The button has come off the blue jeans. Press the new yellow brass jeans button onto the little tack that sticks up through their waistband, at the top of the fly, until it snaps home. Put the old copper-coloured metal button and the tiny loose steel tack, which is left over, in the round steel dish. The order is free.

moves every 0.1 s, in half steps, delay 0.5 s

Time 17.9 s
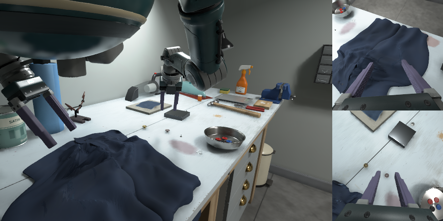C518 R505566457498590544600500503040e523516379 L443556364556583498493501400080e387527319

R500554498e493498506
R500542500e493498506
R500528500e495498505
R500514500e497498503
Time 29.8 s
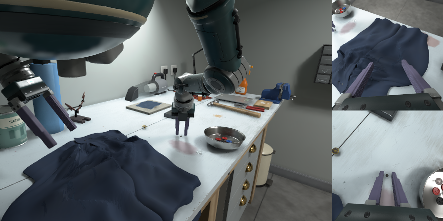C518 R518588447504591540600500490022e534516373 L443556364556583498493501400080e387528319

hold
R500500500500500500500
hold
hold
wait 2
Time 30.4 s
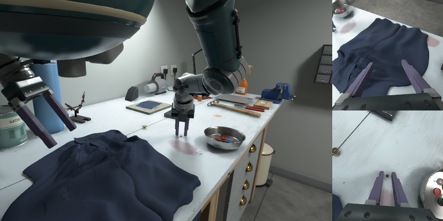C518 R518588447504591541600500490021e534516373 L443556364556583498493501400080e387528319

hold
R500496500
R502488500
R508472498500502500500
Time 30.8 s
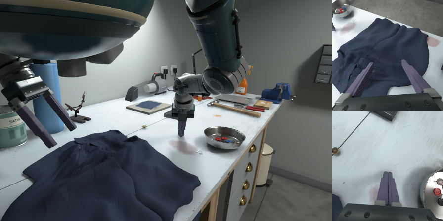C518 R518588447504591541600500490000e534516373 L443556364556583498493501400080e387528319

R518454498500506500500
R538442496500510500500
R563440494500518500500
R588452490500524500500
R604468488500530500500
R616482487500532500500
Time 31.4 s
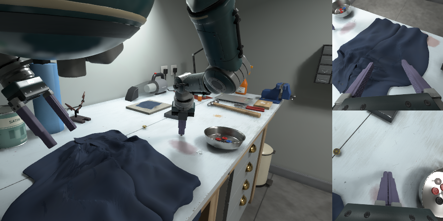C518 R519586447504591541599500490000e535516372 L443556364556583498493501400080e387528319

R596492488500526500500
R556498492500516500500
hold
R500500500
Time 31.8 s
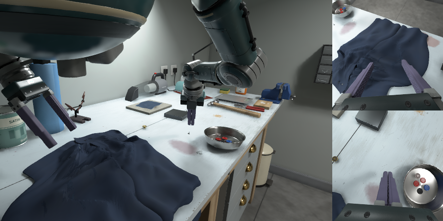C518 R529575445508591540598500480000e543511370 L443556364556583498493501400080e387528319

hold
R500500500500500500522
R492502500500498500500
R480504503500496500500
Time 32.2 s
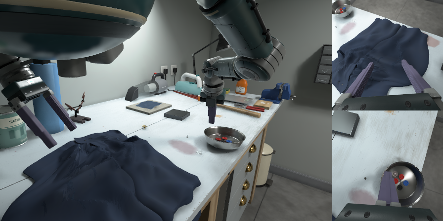C518 R547573443514591539593500464000e549507367 L443556364556583498493501400080e387528319

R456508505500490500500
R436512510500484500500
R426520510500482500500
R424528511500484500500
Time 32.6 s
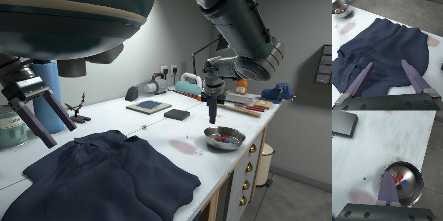C518 R547573443515591538593500463000e549507367 L443556364556583498493501400080e387528319

R434536508500488500500
R446542506500492500500
R464542503500494500500
R478540503
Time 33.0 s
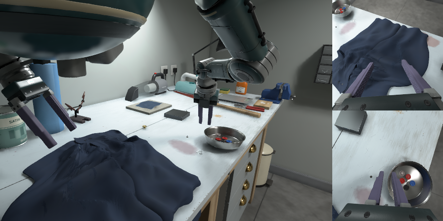C518 R538574444512591539595500470022e547509368 L443556364556583498493501400080e387528319

R492532502500498500500
R498526500
R500516500
R500510500
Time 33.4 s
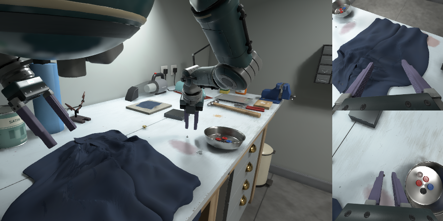C518 R528580446510591540597500476022e540513371 L443556364555583498493501400080e387528319

hold
hold
hold
R500500500500500500478
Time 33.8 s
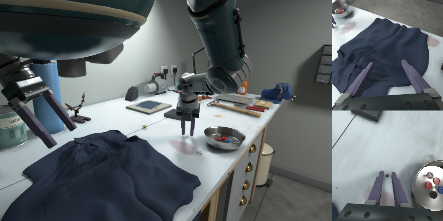C518 R525588446509591540598500478022e535516372 L443556364556583498493501400080e387528319

hold
hold
hold
hold
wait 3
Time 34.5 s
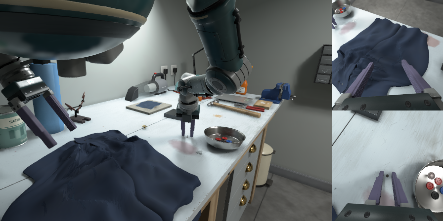C518 R525588446509591540598500478022e535516372 L443556364556583498493501400080e387528319

R500498500
R500492500
R502482500
R506468499500502500500
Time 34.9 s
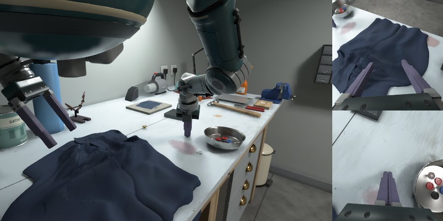C518 R525588446509591540598500478000e535516372 L443556364556583498493501400080e387528319

R514454498
R528446497500506500500
R544448495500510500500
R562458493498516500500
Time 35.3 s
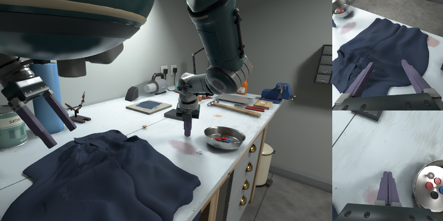C518 R525588446509591540598500478000e535516372 L443556364556583498493501400080e387528319

R576470491498518500500
R584482489500522500500
R588490488500522500500
R588498488500520500500
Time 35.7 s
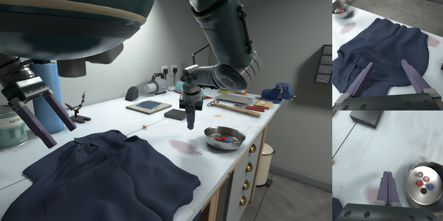C518 R528579446510591540597500476000e540513371 L443556364556583498493501400080e387528319

R586502489500516500500
R578508489500512498500
R568510491500510498500
R550510494
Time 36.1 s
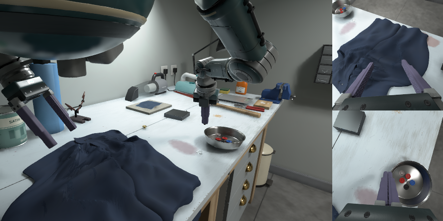C518 R543573444515591538593500464000e546509368 L443556364556583498493501400080e387528319

R534506496500504500500
R516504498
hold
hold
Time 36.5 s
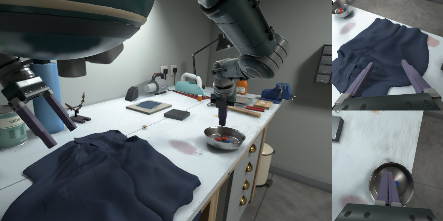C518 R558574442519591536589500454000e550506366 L443556364556583498493501400080e387528319

hold
hold
R500508500
R500518500
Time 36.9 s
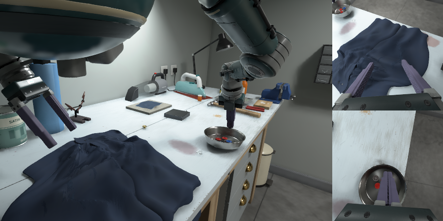C518 R564575441519591536588500452000e551505366 L443556364556583498493501400080e387528319

R500530500
R500538500
R500536500
R498528500
R500518500
R500510500
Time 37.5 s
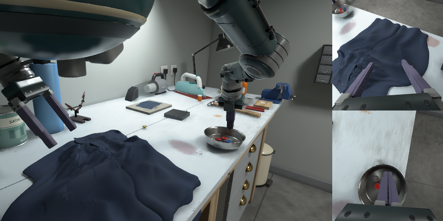C518 R564576441520591536588500452000e550506366 L443556364556583498493501400080e387528319

hold
hold
R500500500500500500516
hold
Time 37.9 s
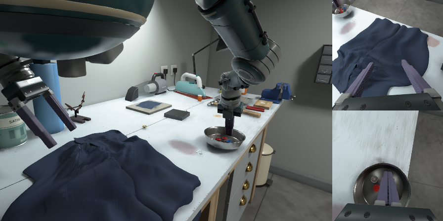C518 R564583441519591536588500452000e547508368 L443556364556583498493501400080e387528319

hold
hold
hold
hold
hold
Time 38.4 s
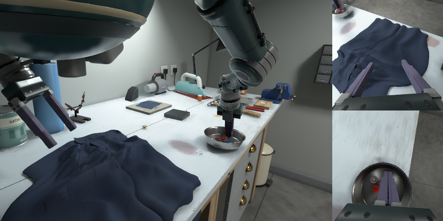C518 R564584441520591536588500452000e547509368 L443556364556583498493501400080e387528319

R500490500
R498478500
R492460502500498500500
R481448505502494500500
R456448513504488501500
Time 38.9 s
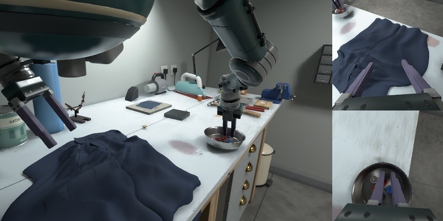C518 R564584441520591536588500452016e547509368 L443556364556583498493501400080e387528319

R429456522506480500524
R402474529508472500500
R389488532508468500500
R379500535510466499500
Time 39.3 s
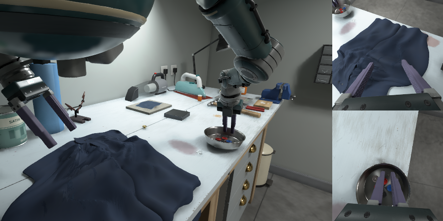C518 R563579441519591536588500453016e549507367 L443556364556583498493501400080e387528319

R375504538510466499500
R373508536510466499500
R377506535510466499500
R377506535510466499500
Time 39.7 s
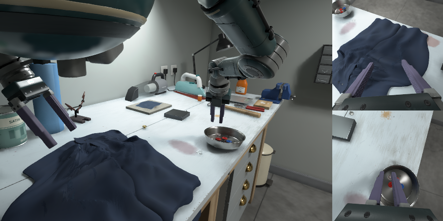C518 R549572445514589543594501466025e550506366 L443556364556583498493501400080e387528319

R379508535510468499500
R383512534510472499500
R392518529508476500500
R403526525506480499500
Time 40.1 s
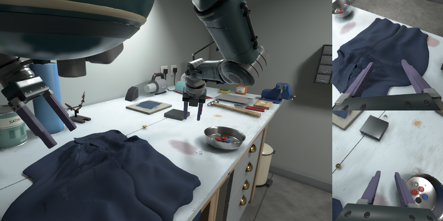C518 R525573452504586550599502488040e543511370 L443556364555583498493501400080e387528319

R415530522504484499500
R422532520504488499500
R428532518504490501500
R442526515502492501500
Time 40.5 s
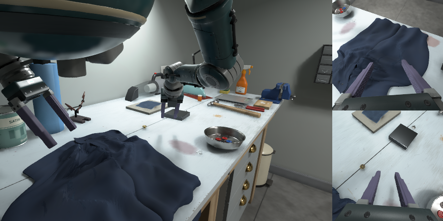C518 R503575459495583555600501508040e532514376 L443556364555583498493501400080e387528319

R464516511502494500500
R483506506
hold
hold
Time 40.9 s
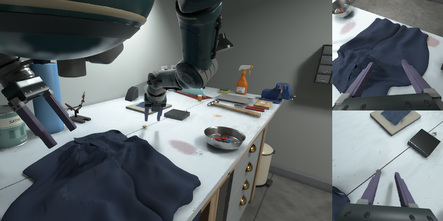C518 R486580464489582557598500518040e518515381 L443556364555583498493501400080e387528319

hold
R502506500e503494505
R502510500e500492508
R502514500
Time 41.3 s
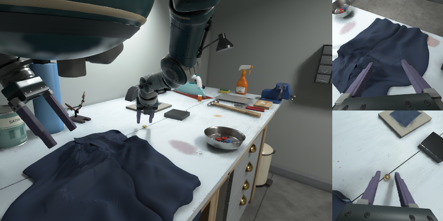C518 R479583466487581558598500522040e509514384 L443556364556583498493501400080e387528319

R502516500
R500516500
R500514500
R500510500
R500506500
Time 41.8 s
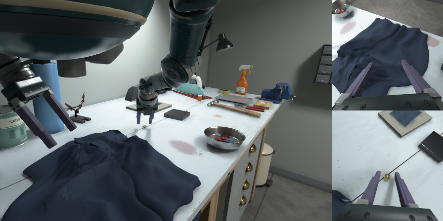C518 R480584465487581558598500522040e509513385 L443556364556583498493501400080e387528319

hold
hold
hold
R500500500499500502460
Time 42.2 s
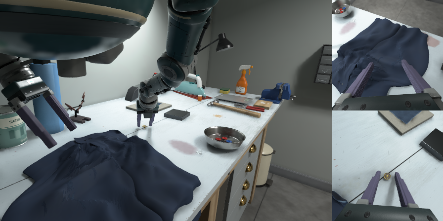C518 R480587465487581557598500522040e506512386 L443556364556583498493501400080e387528319

R498500500
R500498500500500500500
hold
hold
R500502500
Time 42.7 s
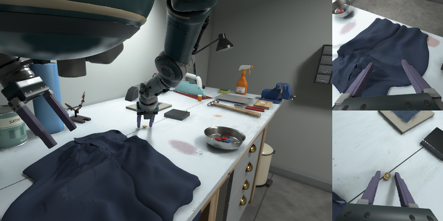C518 R480588465487581557598500522040e505512386 L443556364556583498493501400080e387528319

hold
hold
hold
hold
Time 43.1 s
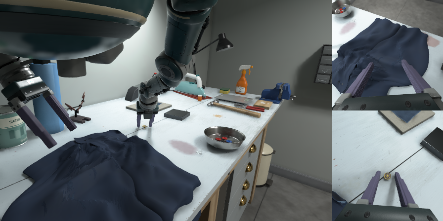C518 R480588465487581557598500522040e506512386 L443556364556583498493501400080e387528319

hold
hold
R500496500
R500488500
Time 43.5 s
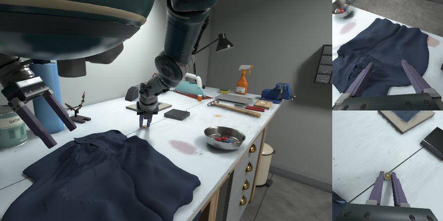C518 R480588465487581557598500522019e505512386 L443556364556583498493501400080e387528319

R497476497
R492460492500496500500
R481448482500492500500
R469442469500488500500
R453448452500484500500
R440458441498478500500
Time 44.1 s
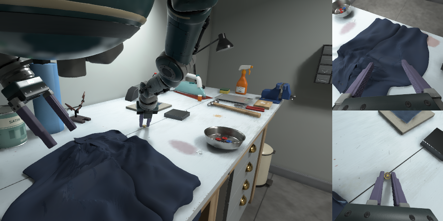C518 R480587465487581557598500522019e506512386 L443556364556583498493501400080e387528319

R427472432498472500500
R421486425498470500500e510508489
R418492422500468500500
R420494421500468502500
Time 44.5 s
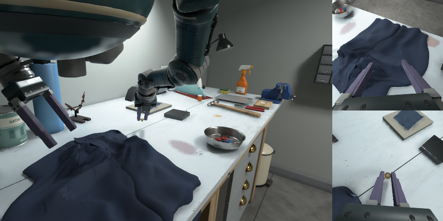C518 R476578462485581557597500526019e515514384 L443556364556583498493501400080e387528319

R418496422499468502500
R420498421498470500500
R424500427498472500500
R433508432500476500500
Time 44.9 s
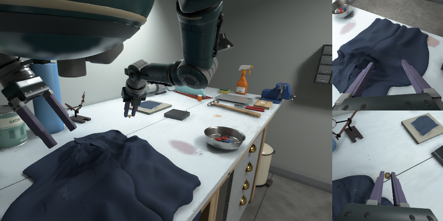C518 R464572450476581553591500541019e519516381 L443556364556583497493501400080e387528319

R442520442500480500500
R453530454500486500500
R467534467500490500500
R480534478
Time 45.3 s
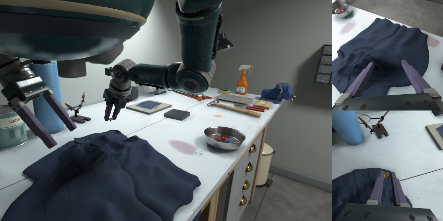C518 R448571435465581547581500559019e517518379 L443556364556583497493501400080e387528319

R489528490e492500500
R495522495e497494505
R500512500
hold
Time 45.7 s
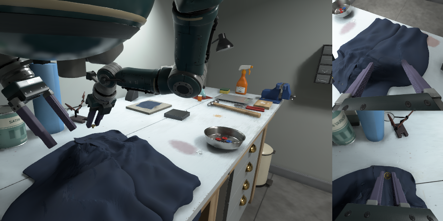C518 R437574424459581542572500569019e512521376 L443556364556583497493501400080e387528319

R502502500500498500500
R500500500
hold
hold
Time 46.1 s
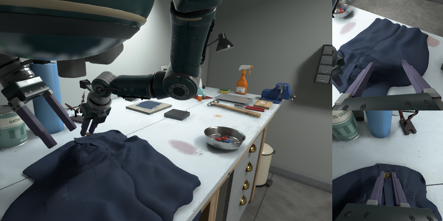C518 R434579421458581541571500571019e509521376 L443556364556583497493501400080e387528319

R499502502
R495504505
R490506509
R485508512
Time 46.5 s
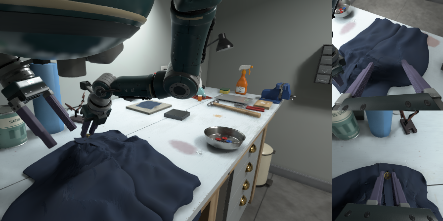C518 R434580421458581541570500572019e510521376 L443556364556583498493501400080e387527319

R485510514
R487512514
R490510511
R493510506
R497508503
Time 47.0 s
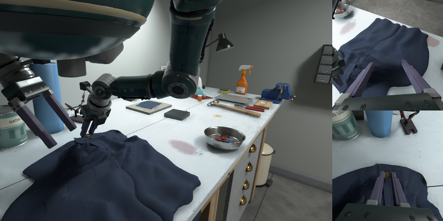C518 R433581422458581541570500571019e508521376 L443556364556583498493501400080e387527319

hold
hold
hold
hold
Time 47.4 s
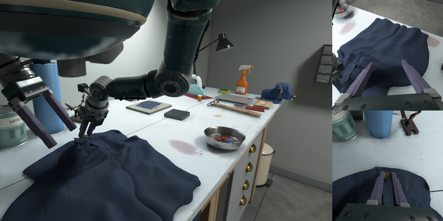C518 R430583424458581541570500571019e504520377 L443556364556583498493501400080e387527319

R500504500
R500506500
R500508500
R500506500
R500506500
R500506500
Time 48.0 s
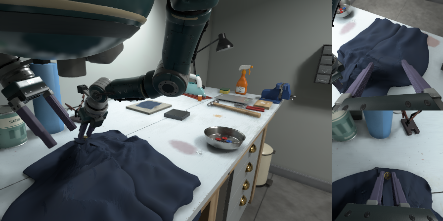C518 R430584425458581541570500571019e503520377 L443556364556583498493501400080e387527319

hold
hold
hold
hold
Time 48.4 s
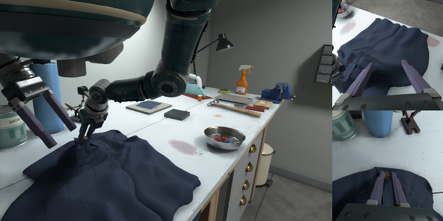C518 R430585425458581541570500571019e503520377 L443556364556583498493501400080e387527319

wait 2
R502504500
R502506500
R502508500
R500508500
R501510498
R503512497
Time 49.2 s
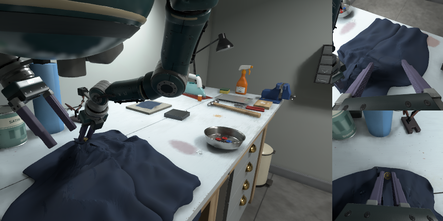C518 R430586425458581541570500571019e503520376 L443556364556583498493501400080e387527319

hold
hold
hold
R503514497
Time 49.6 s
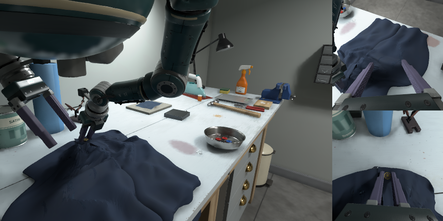C518 R430586425457581541570500572019e503521376 L443556364556583498493502400080e387527319

hold
R503516495
R503518495
R505520495
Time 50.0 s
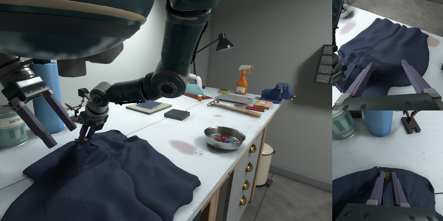C518 R430586425457580542570500572019e503521376 L443556364556583498493502400080e387527319

hold
hold
R503514495
R503510497
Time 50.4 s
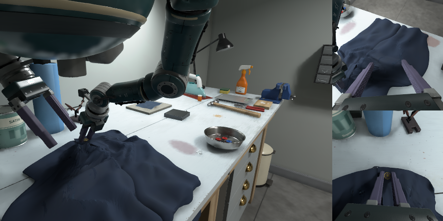C518 R430587425457580542570500572019e503521376 L443556364556583498493502400080e387527319

R501506498
R501500498
R501496498
R500492500
R499490502
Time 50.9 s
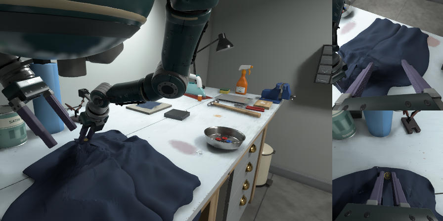C518 R430587425457580542570500572019e503521376 L443556364556583498493502400080e387527319

R499490502
R500494500
hold
hold
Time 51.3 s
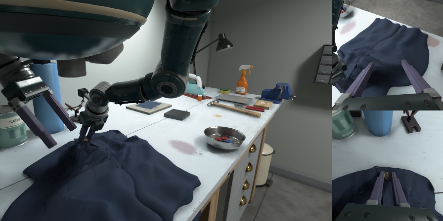C518 R430587424458581541570500571019e503521376 L443556364556583497493501400080e387528319

hold
hold
hold
hold
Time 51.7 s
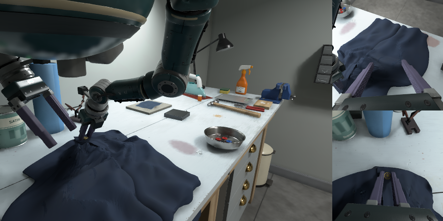C518 R430585425458581541570500571019e503520377 L443556364556583498493501400080e387527319

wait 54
R500504500
R500506500500500500515
R500506500
hold
hold
hold
hold
hold
